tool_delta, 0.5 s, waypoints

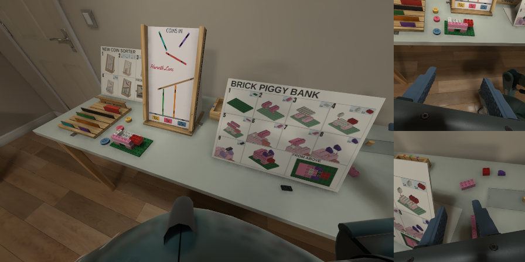R 544 224 259, -12 60 79, 99 -2 16, 42. L -487 217 74, 44 64 63, 82 1 -57, 73. Base. Head -5 43. Camera 440, 0 68 73, 100 0 0

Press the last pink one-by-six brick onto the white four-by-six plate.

R373515583489500509500 L500500500 B500500500
